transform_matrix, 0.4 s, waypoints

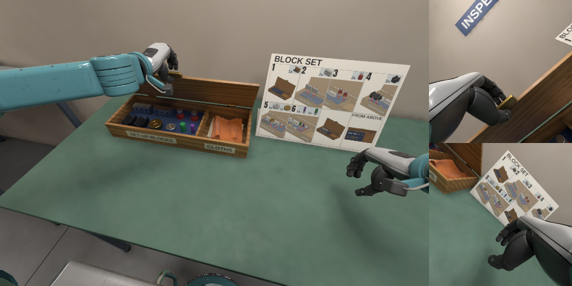R 418 -276 129, 0 0 -100, 100 0 0, 34, tips 15 22 124, 21 71 125, 4 72 125. L 619 250 252, 63 0 -78, -78 0 -63, 23, tips 15 -27 124, 21 -65 125, 4 -66 125. Base. Head 12 48. Camera 149 17 490, 66 14 -74, 21 -98 0
right matrix: 0.003 1.000 0.001 0.418 1.000 -0.003 0.001 -0.276 0.001 0.001 -1.000 0.129; gripper: 0.034; thumb: 0.015 0.022 0.124; index: 0.021 0.071 0.125; middle: 0.004 0.072 0.125
left matrix: 0.000 -0.779 0.627 0.619 -1.000 -0.002 -0.003 0.250 0.004 -0.627 -0.779 0.252; gripper: 0.023; thumb: 0.015 -0.027 0.124; index: 0.021 -0.065 0.125; middle: 0.004 -0.066 0.125
base: 0.000 0.000 0.000
head: 0.211 0.836

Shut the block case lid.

right matrix: 0.003 1.000 0.001 0.418 1.000 -0.003 0.001 -0.275 0.001 0.000 -1.000 0.129; gripper: 0.035; thumb: 0.015 0.022 0.125
left matrix: 0.004 -0.776 0.630 0.616 -1.000 -0.003 0.003 0.250 0.000 -0.630 -0.776 0.251; gripper: 0.021; thumb: 0.015 -0.029 0.124; middle: 0.004 -0.065 0.126
